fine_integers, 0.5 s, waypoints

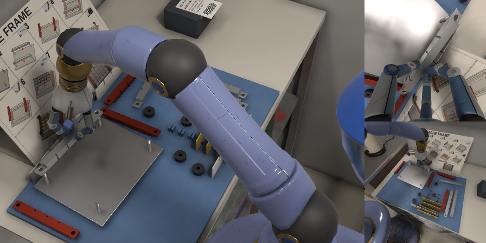R 634 -69 890, 12 17 -98, 99 0 12, 13, tips 0 -20 146, 6 10 142, -7 9 142. Base. Camera 6 505 1912, 31 -55 -78, -88 -48 -2
63411,-6850,89042,-21743,-21863,-3206,1280,0,-2026,14614,600,993,14239,-719,876,14231,0,0,0

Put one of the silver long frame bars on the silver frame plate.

63770,-6858,88878,-21725,-21835,-3249,0,0,-424,13909,139,-301,13653,-75,-318,13633,1,13,9
